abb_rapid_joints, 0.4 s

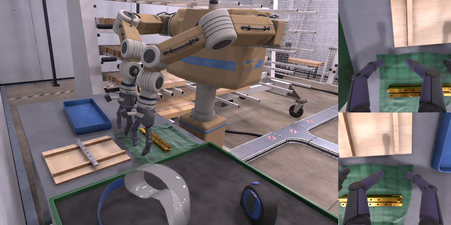R joints 94 -7 -119 70 -62 4 -88, 448 -60 48, 16 -2 -99, -22 -98 -2, 50, tips 0 -34 146, 0 33 147. L joints 95 -3 -125 68 -54 8 -115, 480 91 43, 17 -3 -99, -16 -99 0, 50, tips 0 34 146, 0 -33 147. Torso joints 574. Base. Camera 904 653 459, -66 -66 -37, -72 69 5
T_ROB_R: MoveAbsJ [94.1,-7.2,-119.0,69.8,-62.2,3.5,-87.9], vmax, fine, tool0;
T_ROB_R: g_MoveTo 49.6;
T_ROB_R: Set_thumb [0.0,-33.6,145.9];
T_ROB_R: Set_index [0.0,32.7,146.5];
T_ROB_L: MoveAbsJ [95.2,-2.7,-124.7,67.9,-54.4,7.6,-114.6], vmax, fine, tool0;
T_ROB_L: g_MoveTo 50.3;
T_ROB_L: Set_thumb [0.0,33.7,146.2];
T_ROB_L: Set_index [0.0,-33.3,146.7];
Set_torso [573.8];
Set_base [0.0,0.0,0.0];

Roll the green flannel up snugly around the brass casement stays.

T_ROB_R: MoveAbsJ [94.1,-8.3,-120.4,68.6,-61.7,4.0,-91.0], vmax, fine, tool0;
T_ROB_R: g_MoveTo 49.8;
T_ROB_R: Set_thumb [0.0,-33.4,145.9];
T_ROB_R: Set_index [0.0,33.0,146.5];
T_ROB_L: MoveAbsJ [95.3,-2.7,-124.6,67.8,-54.5,7.8,-114.7], vmax, fine, tool0;
T_ROB_L: g_MoveTo 50.5;
T_ROB_L: Set_index [0.0,-33.7,146.5];
